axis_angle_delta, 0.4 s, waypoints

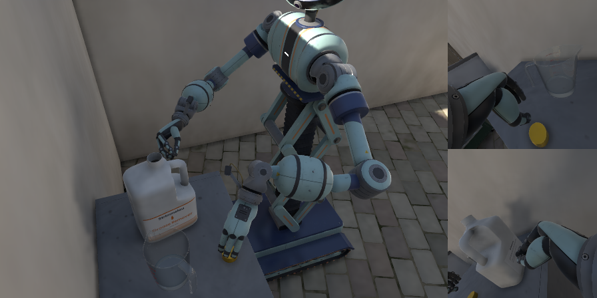R 608 171 132, -1 94 -35, 100 2 1, 0, tips 14 39 123, 22 48 125, 4 49 125, -12 51 122. L 537 546 104, 23 0 -97, -58 -80 -14, 30, tips 15 -24 124, 20 -69 125, 5 -69 125, -13 -70 122. Camera 694 1029 902, -22 -71 -67, -95 31 -1

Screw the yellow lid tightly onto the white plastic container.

right position: 0.0 0.0 0.0; thumb: 0.1 0.4 -0.1; index: 0.0 0.2 0.0; middle: 0.0 0.0 -0.1; ring: 0.0 0.1 0.0
left position: -1.9 -1.7 -2.9; rotation: 0.10 0.83 -0.55 16.3; gripper: 3.0; thumb: 0.0 0.0 0.0; index: 0.0 0.0 0.0; ring: 0.0 0.0 0.0
